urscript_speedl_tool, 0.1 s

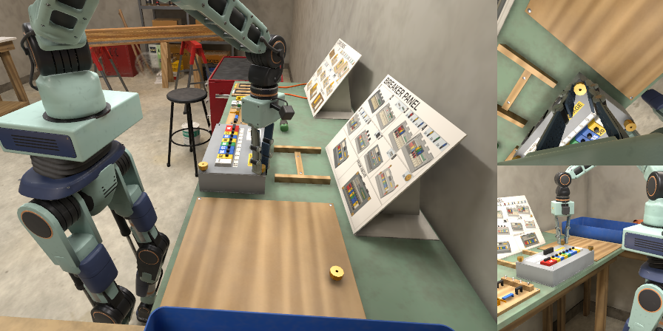R 38 399 656, 0 100 -1, -63 -1 -77, 24. Base. Camera 486, 1 53 85, 100 -1 0

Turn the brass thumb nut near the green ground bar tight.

speedl(in_tool([0.000, 0.000, 0.000, 0.00, 0.03, 2.16]), a=5)
rq_move(230)
set_base([0.000, 0.000, 0.00])
